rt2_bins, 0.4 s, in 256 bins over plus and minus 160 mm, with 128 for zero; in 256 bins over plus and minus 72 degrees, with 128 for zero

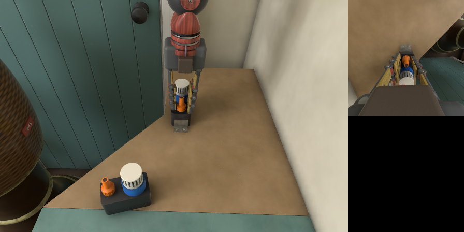R 649 -8 76, -1 -1 -100, -100 6 1, 33. Camera 592 -479 498, 5 71 -71, 100 -7 0

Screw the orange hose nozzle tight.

0 127 128 129 128 128 128 255
